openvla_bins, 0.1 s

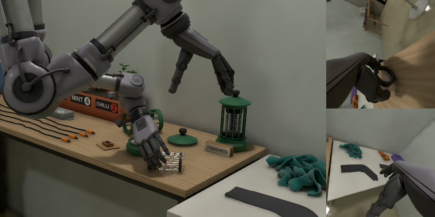R 80 -44 1057, -3 97 26, 99 0 13, 96, tips 15 -12 123, 26 105 124, 5 106 125, -16 106 122, -40 102 103. L -19 160 1486, 54 82 17, 9 -25 96, 58, tips 15 -12 124, 24 -84 126, 5 -85 126, -14 -86 122, -36 -85 110. Base. Camera 1362, 4 -97 -25

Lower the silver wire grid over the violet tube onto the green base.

128 128 128 128 128 128 255 128 128 128 128 128 128 128 128 128 128 128 128 128 128 128 128 128 128 128 128 128 131 128 128 128 128 129 128 128 129 128 128 128 128 128 128 128 128 128 128
